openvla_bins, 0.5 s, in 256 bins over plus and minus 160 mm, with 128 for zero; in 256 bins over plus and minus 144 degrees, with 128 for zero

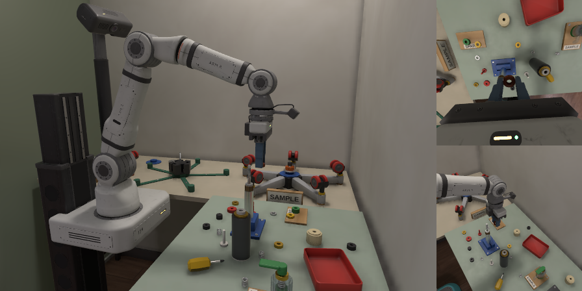R 121 47 855, 0 98 22, -31 21 -93, 26. Camera 465, -1 -98 -22

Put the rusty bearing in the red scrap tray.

174 186 71 128 128 128 0
